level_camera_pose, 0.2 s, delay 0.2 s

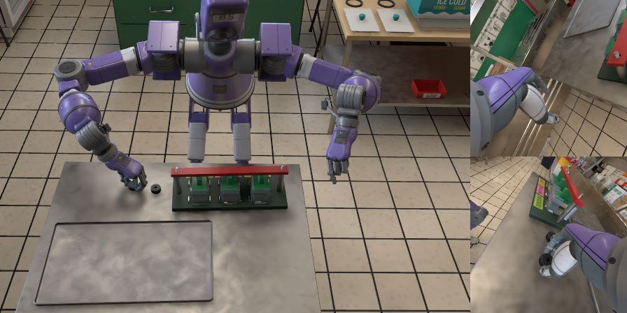R -294 1180 1065, 0 100 0, 96 0 -28, 26, tips 15 23 125, 24 63 125, 6 64 126, -10 40 66. L 326 1026 987, 22 97 -12, 47 1 88, 35, tips 15 -12 125, 15 -81 125, 6 -43 74, -10 -40 66. Base. Camera 2019, 2 70 71, 100 -3 0
R427795516500600500596500472026t500500500i500500500m500500500r500500500 L581756497522597488547501588035t500500500i500500500m500500500r500500500 B500500500

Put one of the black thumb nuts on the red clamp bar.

R427792516500600500596500473009t501511498i499494499m500497498r500500495
